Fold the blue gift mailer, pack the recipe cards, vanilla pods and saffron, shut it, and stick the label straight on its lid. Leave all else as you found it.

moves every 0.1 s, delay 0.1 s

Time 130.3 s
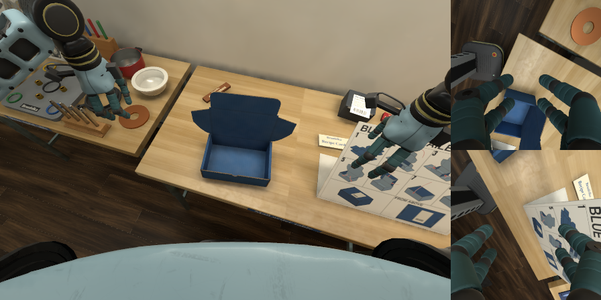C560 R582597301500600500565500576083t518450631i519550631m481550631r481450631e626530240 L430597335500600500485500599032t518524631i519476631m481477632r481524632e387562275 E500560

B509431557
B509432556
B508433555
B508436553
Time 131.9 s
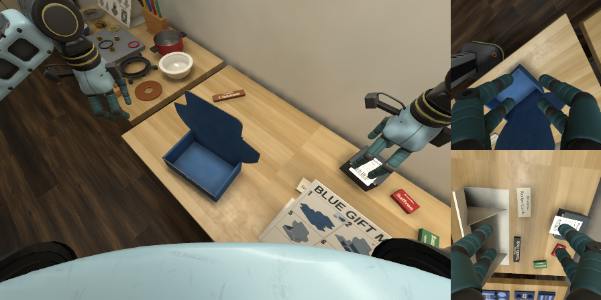C561 R582597301500600500565500576083t518450631i519550631m481550631r481450631e622530237 L430596335500600500485500599032t518524631i519476631m481477632r481524632e384562277 E500560

hold
hold
hold
R501522500
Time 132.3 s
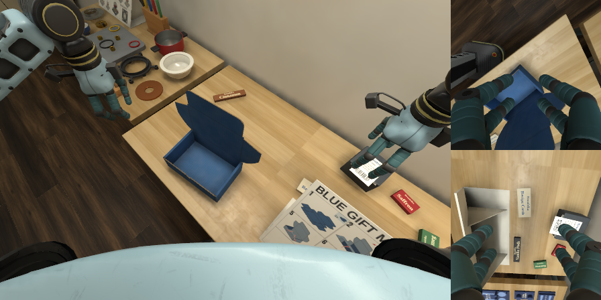C561 R582597301500600500565500576083t518450631i519550631m481550631r481450631e623530237 L430597335500600500485500599032t518524631i519476631m481477632r481524632e385562277 E500560

R500544500500499500500
R499562501
R499568501
R498570499501499500500
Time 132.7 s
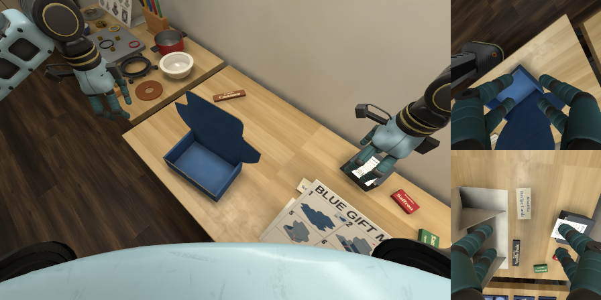C561 R582610301500600499565501576083t518450631i519550631m481550631r481450631e625537241 L430596335500600500485500599032t518524631i519476631m481477632r481524632e385562277 E500560

R497571497
R496571495501499500500
R495570494
R494570493
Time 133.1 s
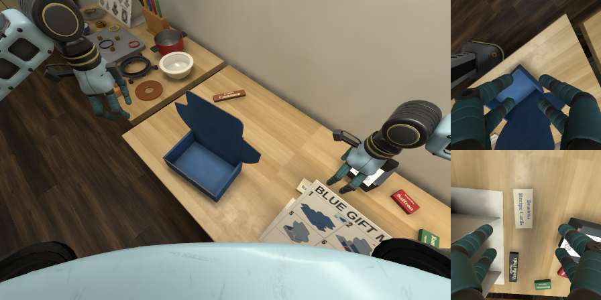C561 R582633301500600499564501577083t518450631i519550631m481550631r481450631e626554244 L430596335500600500485500599032t518524631i519476631m481477632r481524632e384562277 E500560

R494567493
R495549495
R497528496
hold
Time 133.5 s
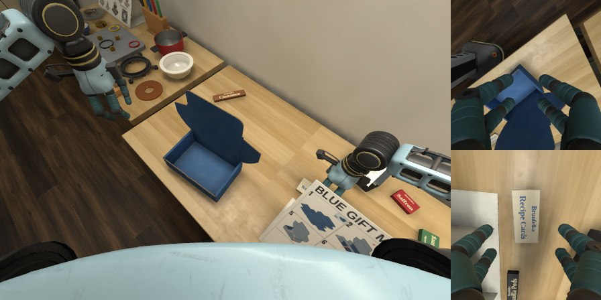C561 R580651299500600499564501577083t518450631i519550631m481550631r481450631e624567244 L430596335500600500485500599032t518524631i519476631m481477632r481524632e384562277 E500560

hold
hold
R500500499
R501507499t500505500i500495500m500496500r500505500
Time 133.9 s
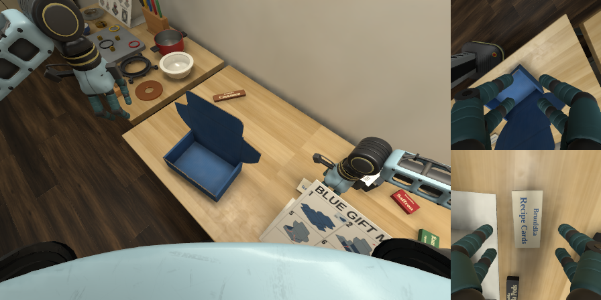C561 R580653299500600500564500577083t518450631i519550631m481550631r481450631e624568244 L430596335500600500485500599032t518524631i519476631m481477632r481524632e385562277 E500560

R501520500
R501532500t500505500m500495500
R501539500t500505500i500495500m500495500r500505500
R500537499t500505500i500495500m500495500r500505500
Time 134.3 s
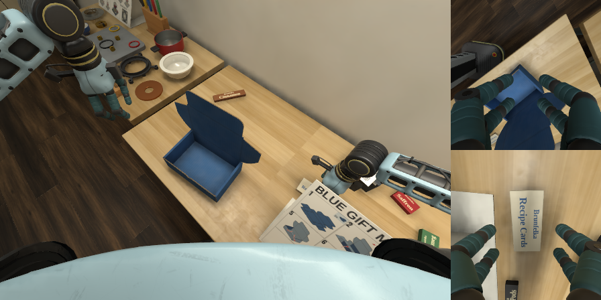C561 R580658300500600499564500577075t518455631i519546631m481546631r481454631e622572244 L430596335500600500485500599032t518524631i519476631m481477632r481524632e385562277 E500560

R500529499t500505500i500495500m500495500r500505500
R499521499t500505500i500495500m500495500r500505500
R500516499t500505500i500495500m500495500r500505500
R500512499t500505500i500495500m500495500r500505500
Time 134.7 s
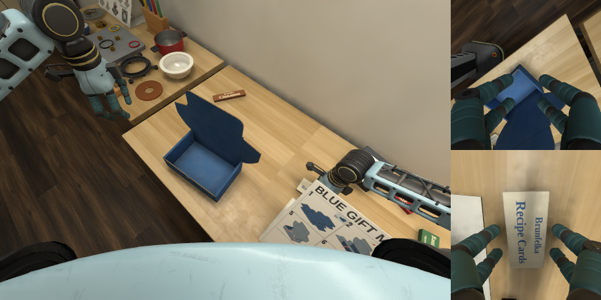C561 R580669300500600499564501577064t518460631i519540631m481541631r481459631e619580243 L430596335500600500485500599032t518524631i519476631m481477632r481524632e384562277 E500560

R500508499t500505500i500495500m500495500r500505500
Rt500505500i500495500m500495500r500505500
Rt501500500i500500499m500495500r500505500
Rt500501500i500499500m500499500r500501500
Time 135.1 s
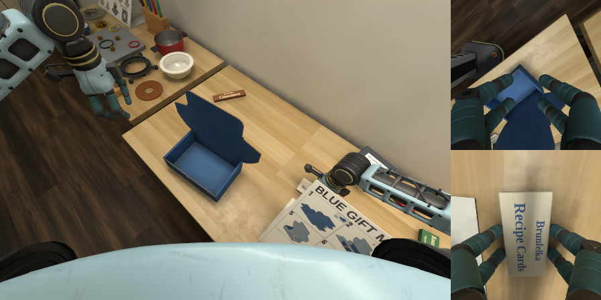C561 R580672300500600500564500577055t519465631i519536631m481537631r481464631e619582243 L430596335500600500485500599032t518524631i519476631m481477632r481524632e385562277 E500560

Rt500512498i500482497m500482497r500517497
R500497499t500523494i500465490m500466490r500533490
R500493499t500531490i500455482m500455482r500544482
R500483499
R500471499t500529491
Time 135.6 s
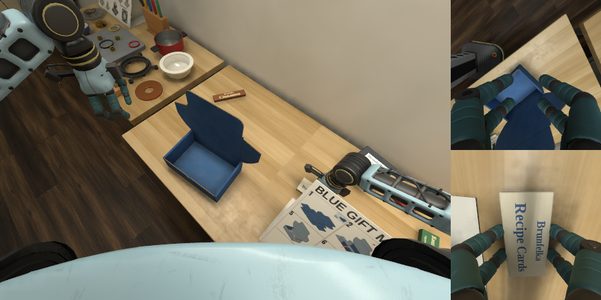C561 R580670299500600500564500577051t519468630i519535631m481535631r481467631e619581243 L430596335500600500485500599032t518524631i519476631m481477632r481524632e384562277 E500560

R500468500t500528491
R500476499
R500488499
hold
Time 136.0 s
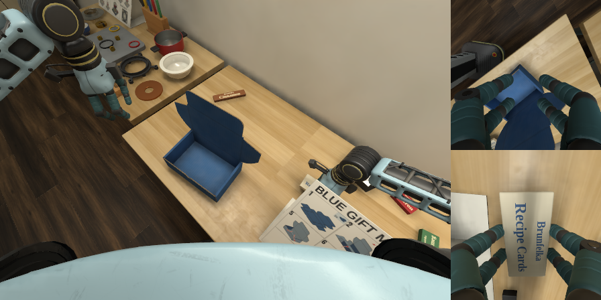C561 R580662300500600500564500577051t519468630i519535631m481535631r481467631e622575243 L430596335500600500485500599032t518524631i519476631m481477632r481524632e385562277 E500560

hold
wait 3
R500500500
hold
hold
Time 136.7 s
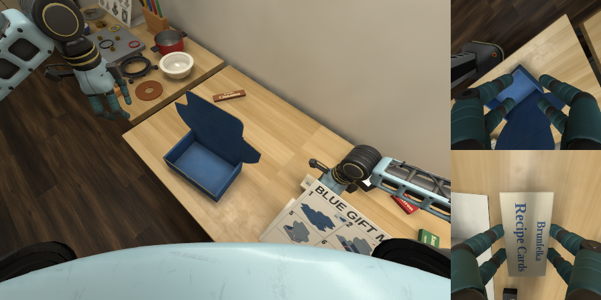C561 R580662300500600500564500577051t519468630i519535631m481535631r481467631e621575243 L430596335500600500485500599032t518524631i519476631m481477632r481524632e384562277 E500560

R500499500
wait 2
Re501496504
Re503490509
Re504485513
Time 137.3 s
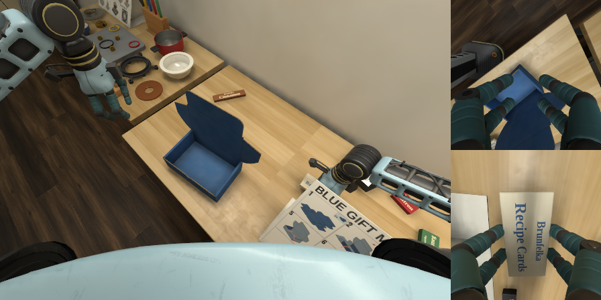C561 R580662300500600500564500577051t519468630i519535631m481535631r481467631e621575244 L430596335500600500485500599032t518524631i519476631m481477632r481524632e384562277 E500560

Re504483514
Re503483514
Re502485513
Re501487512
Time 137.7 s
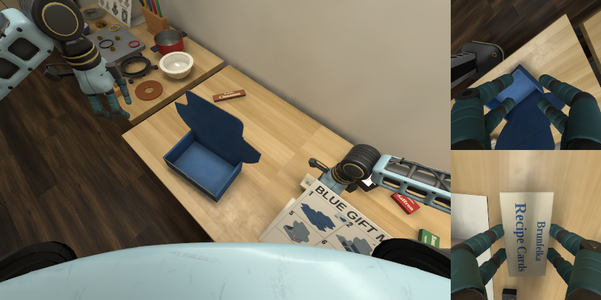C561 R580662300500600500564500577051t519468630i519535631m481535631r481467631e623570248 L430596335500600500485500599032t518524631i519476631m481477632r481524632e384562277 E500560

Re501488511
Re501488510
Re500489511
Re500488511
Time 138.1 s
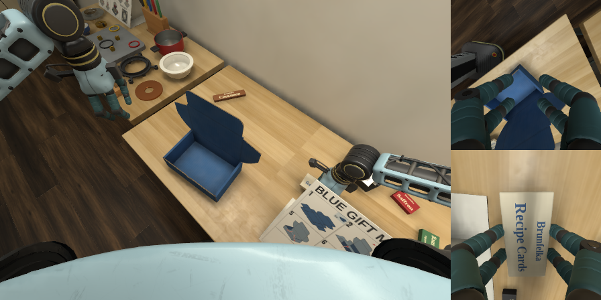C561 R580662300500600500564500577051t519468630i519535631m481535631r481467631e623566251 L430596335500600500485500599032t518524631i519476631m481477632r481524632e384562277 E500560

Re499489512
Re499488512
hold
hold
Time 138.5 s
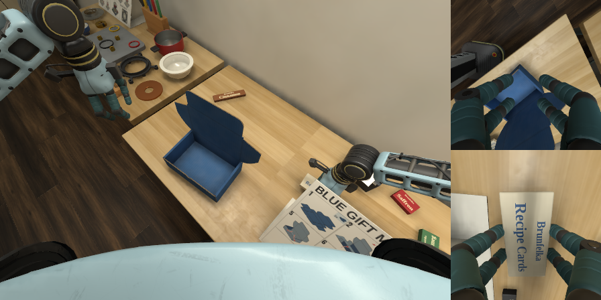C561 R580662300500600500564500577051t519468630i519535631m481535631r481467631e623562255 L430596335500600500485500599032t518524631i519476631m481477632r481524632e384562277 E500560

hold
hold
hold
R496478502
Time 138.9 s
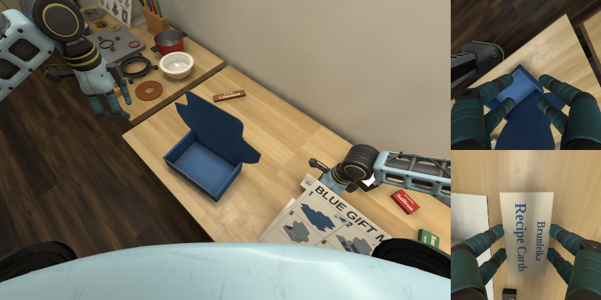C561 R581662300500600500564500577051t519468630i519535631m481535631r481467631e623561256 L430597335500600500485500599032t518524631i519476631m481477632r481524632e384562277 E500560

R491458506
R482443514500499500500
R474441521
R468443527
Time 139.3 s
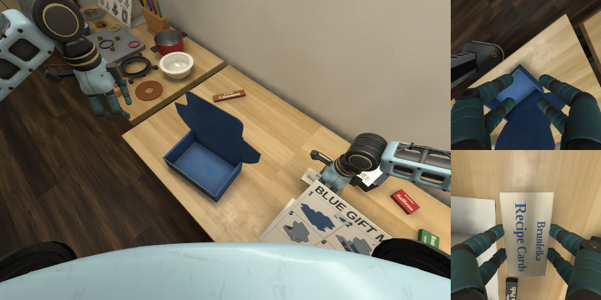C561 R576648304500600500564500577051t519468630i519535631m481535631r481468631e624558255 L430597335500600500485500599032t518524631i519476631m481477632r481524632e384562277 E500560

R465445530
R463446531500499500500e488492536
R461446529
R456449523
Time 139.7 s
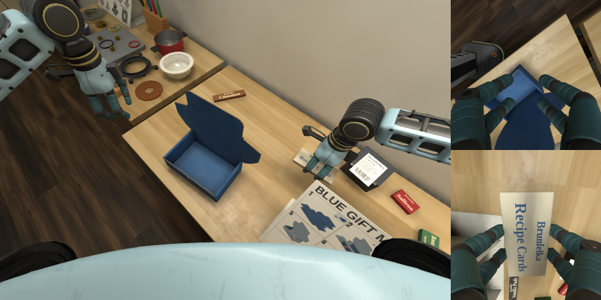C561 R567633312500600500563500578051t519468630i519535631m481535631r481468631e622557261 L430597335500600500485500599032t518524631i519476631m481477632r481524632e384562277 E500560

R451453513500499500500
R445465497
R441476482
R439486471500499500500e473497537
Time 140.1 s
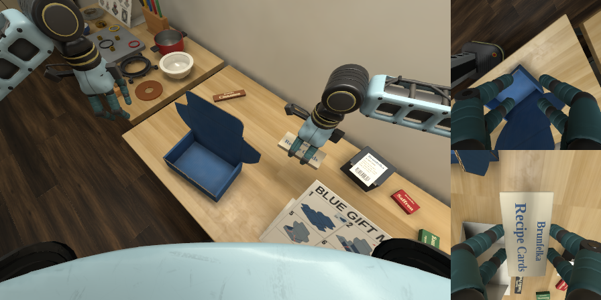C561 R551619316500600500562500578051t519468630i519535631m481535631r481468631e616554273 L430596335500600500485500599032t518524631i519476631m481477632r481524632e385562277 E500560

R439492465
R437498466
R436504471500499501500
R435513482i501455481m501456481r501542482
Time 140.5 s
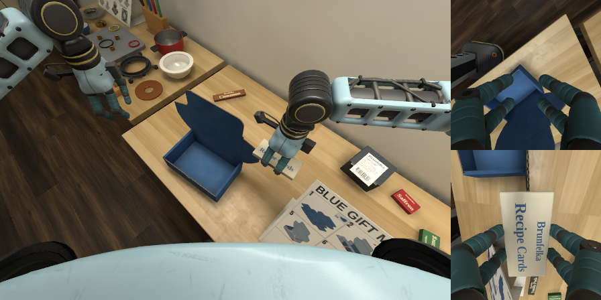C561 R529617305501600500562499579051t519468630i519535631m481535631r481468631e603554289 L430596335500600500485500599032t518524631i519476631m481477632r481524632e385562277 E500560

R435521492500499501500
R436528502
R437531509i501456482m501456482r501542482e437518526
R440534515
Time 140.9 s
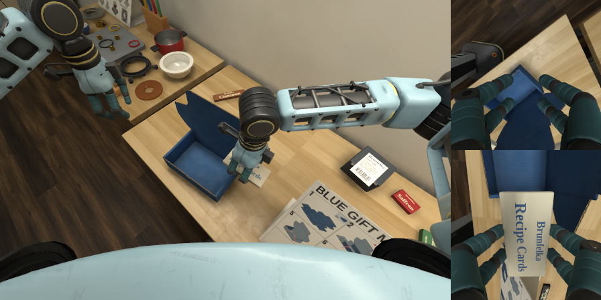C561 R511623304501600499561500579051t519468630i519535631m481535631r481467631e589558298 L430596335500600500485500599032t518524631i519476631m481477632r481524632e385562277 E500560

R443535521501499501500
R448536529
R453536536501499502500
R458536542501499502500i501456482m501456482r501542482
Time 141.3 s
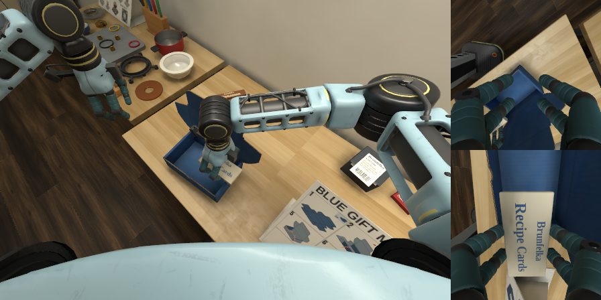C561 R493634311502600499561500580051t519468630i519535631m481535631r481467631e569564304 L430597334500600500485500599032t518524631i519476631m481477632r481524632e385562277 E500560

R464535544i501456482m501456482r501542482
R476525534i501455482m501456482r501542482
Ri501455482m501456482r501542482
Ri501456482m501456482r501542482
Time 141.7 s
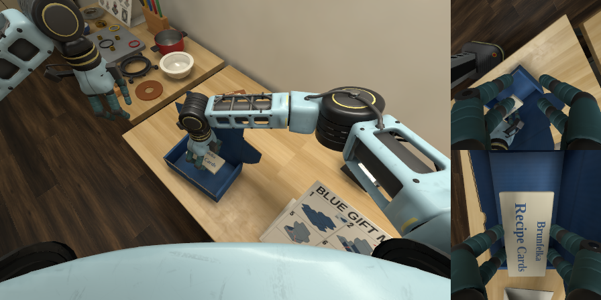C561 R482644323501600498560501580051t519468630i519535631m481535631r481467631e554570303 L431597334500600500485500599032t518524631i519476631m481477632r481524632e385562276 E500560

Ri501456482m501456482r501542482
Ri501456482m501456482r501542482
Ri501456482m501456482r501542482
Ri501456482m501456482r501542482
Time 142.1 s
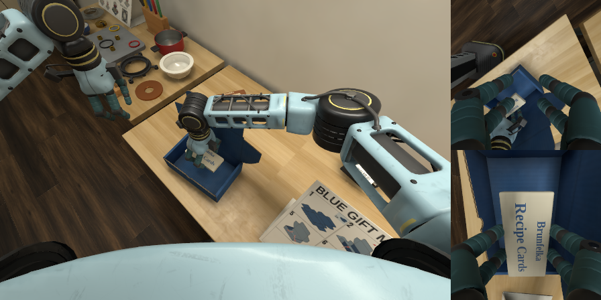C561 R481645325500600500560500580051t519468630i519535631m481535631r481467631e552571303 L431596334500600500485500599032t518524631i519476631m481477632r481524632e385562277 E500560

R501500500t499528492i501456482m501456482r501542482
Ri501456482m501456482r501542482
R502500500i501456482m501456482r501542482
R502500499i501456482m501456482r501542482
Ri501456482m501456482r501542482
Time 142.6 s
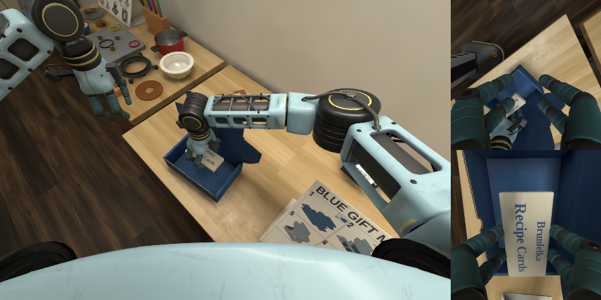C561 R481645325500600500560500580051t518468630i519535631m481535631r481468631e553571303 L431597334500600500485500599032t518524631i519476631m481477632r481524632e385562277 E500560

Ri501456482m501456482r501542482
Ri501456482m501456482r501542482
Ri501456482m501456482r501542482
R501511499i501456482m501456482r501542482
R500533498i501456482m501456482r501542482e490513494
R500554498i501456482m501456482r501542482e484523489
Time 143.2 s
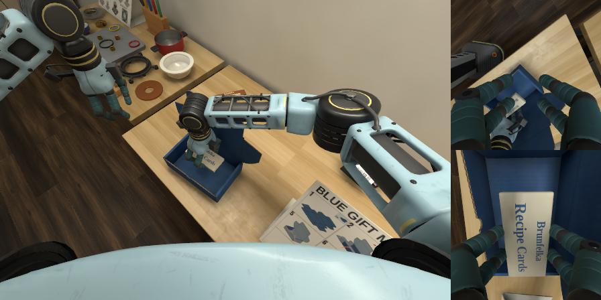C561 R481646325500600500560500580051t518468630i519535631m481535631r481468631e552572303 L431597334500600500485500599032t518524631i519476631m481477632r481524632e385562277 E500560

R500564498i501456482m501456482r501542482e480529485
R501559498i501456482m501456482r501542482e480529485
R502546498i501456482m501456482r501542482e484522487
R502530498i501456482m501456481r501542482
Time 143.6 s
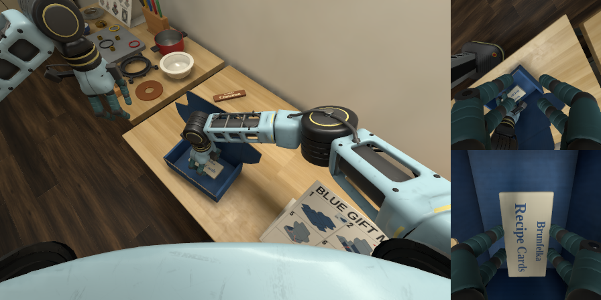C561 R481664325500600499560501580051t518468630i519535631m481535631r481468631e547580299 L431597334500600500485500599032t518524631i519476631m481477632r481524632e385562276 E500560

Ri501456482m501456481r501542482
Ri501456482m501456482r501542482
R501501499i501456482m501456482r501542482
Ri501456482m501456482r501542482
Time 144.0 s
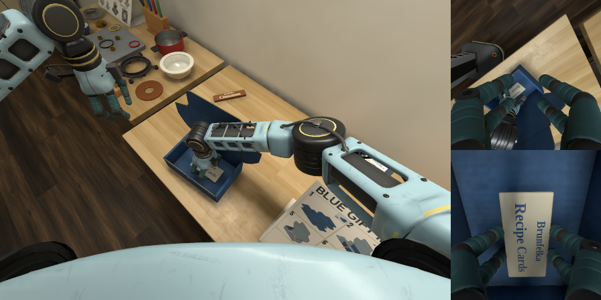C561 R481671325500600500560500580051t518468630i519535631m481535631r481468631e544583297 L431597334500600500485500599032t518524631i519476631m481477632r481524632e385562277 E500560

Ri501456482m501456481r501542482
Rt500521495i501465489m501465489r501533489
Rt500507499i500487498m500487498r500512498
Rt500499500i500501500m500501500r500499500
Rt500497500i500503500m500503500r500497500
Rt500496500i500505500m500505500r500495500
Rt500489500i500510500m500510500r500489500
Rt500491500i500510500m500510500r500488500
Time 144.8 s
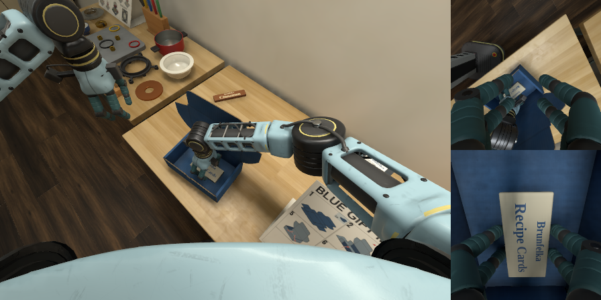C561 R481672325500600500560500580059t518463631i519539631m481539631r481464631e544583297 L431597334500600500485500599032t518524631i519476631m481477632r481524632e385562277 E500560

Ri500510500m500510500r500488500
Ri500504500m500503500
Rt500500501m500499500r500498500
Rr500503500
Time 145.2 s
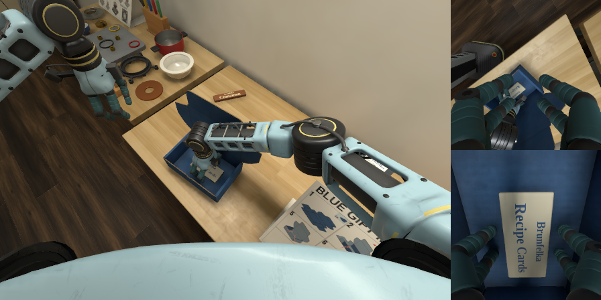C561 R481672325500600500560500580076t518455631i519548631m481548631r481452631e545583297 L431597334500600500485500599032t518524631i519476631m481477632r481524632e385562277 E500560

R501499499i500499500
R501496499t500502500i500497500m500497500
R501481499t500509499i500487500m500488500r500511500
R501463499t500514499i500478499m500479499r500520499
R501445499t500498500i500499500m500501500r500499500
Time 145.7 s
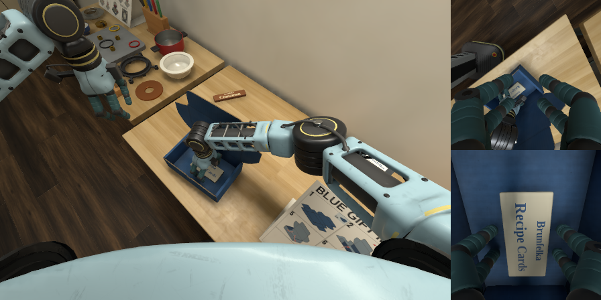C561 R481670325500600500560500580070t518458631i519544631m481543631r481456631e545582297 L431597334500600500485500599032t518524631i519476631m481477632r481524632e385562277 E500560

R503435496i500506500r500494500
R511434486i500511500e528469515
R520438474r500495500e536469513
R530446463499501499500e543472509
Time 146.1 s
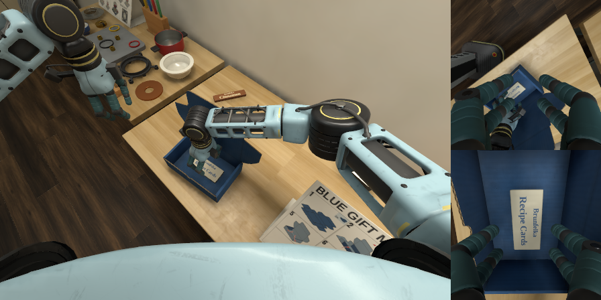C561 R483650323499600501560500580069t518457631i519542631m481543631r481458631e556572303 L431597334500600500485500599032t518524631i519476631m481477632r481524632e385562276 E500560

R538452457e548477504
R546456459499502499500e550477500
R552459464
R558461471498502499500
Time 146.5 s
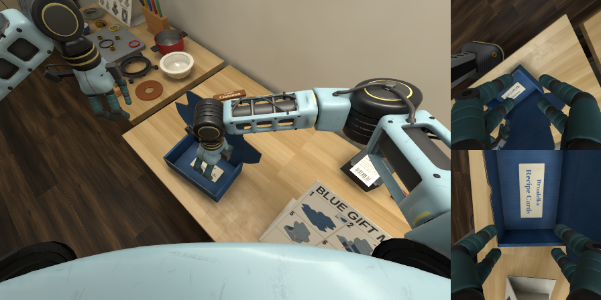C561 R494634311499600501561500579071t518456631i519544631m481544631r481457631e572564303 L431596334500600500485500599032t518524631i519476631m481477632r481524632e385562277 E500560

R562463477498502499500
R565464482
R567466487498502499500
R568474498
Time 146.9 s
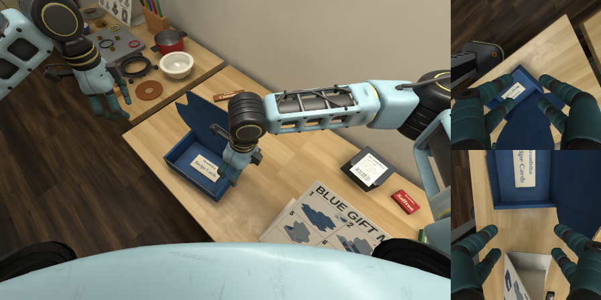C561 R510624304499600500562500578071t518456631i519544631m481544631r481457631e587559299 L430596334500600500485500599032t518524631i519476631m481477632r481524632e385562277 E500560

R569482510499502499500e557486458
R568492522499502499500e550489457
R567498531499502499500e540491460
R566502535499502500500
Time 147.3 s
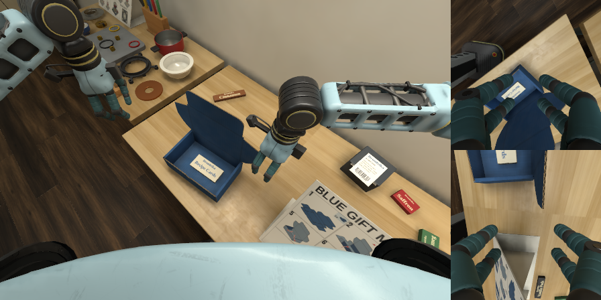C561 R531617306499600500564501577071t518456631i519544631m481544631r481457631e606555287 L430597335500600500485500599032t518524631i519476631m481477632r481524632e385562277 E500560

R566505534499502500500
R568509521500502499500
R569514505500503499500
R568518487
